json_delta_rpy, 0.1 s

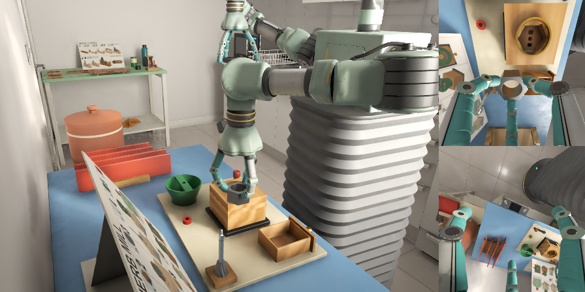R 313 -322 377, 0 0 -100, 0 100 0, 142, tips 0 -82 147, 71 41 147, -71 41 147. L 524 200 156, 0 0 -100, -83 -56 0, 44, tips 0 30 146, 26 -15 146, -27 -15 146. Base. Camera 794 777 513, -33 -86 -38, -93 36 0

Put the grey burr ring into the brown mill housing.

{"right": {"position": {"x": 0.0, "y": -0.6, "z": -0.2}}, "left": {"position": {"x": -7.2, "y": -17.3, "z": -5.5}, "grip": 0.21}}
